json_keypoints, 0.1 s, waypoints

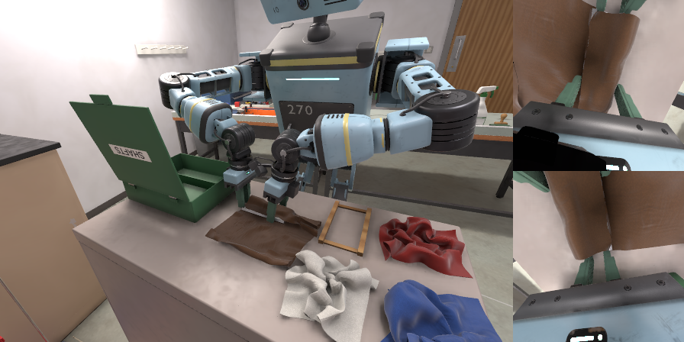R 432 -117 16, 0 0 -100, 100 -7 0, 19. L 437 -3 16, -2 -17 -99, -100 10 0, 61. Base. Camera 946 226 420, -78 -44 -44, -47 88 -5
{"right": {"points": [432.4, -116.8, 136.3, 412.5, -115.3, 16.4, 451.7, -118.1, 16.3]}, "left": {"points": [439.1, 17.2, 134.4, 396.4, 1.1, 16.2, 477.5, -6.7, 16.0]}, "base": [0.0, 0.0, 0.000]}

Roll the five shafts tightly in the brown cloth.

{"right": {"points": [432.8, -105.3, 136.3, 413.1, -103.7, 16.3, 452.2, -106.4, 16.3]}, "left": {"points": [439.1, 17.1, 134.4, 396.4, 1.1, 16.2, 477.4, -6.7, 16.0]}, "base": [0.3, 0.5, 0.000]}
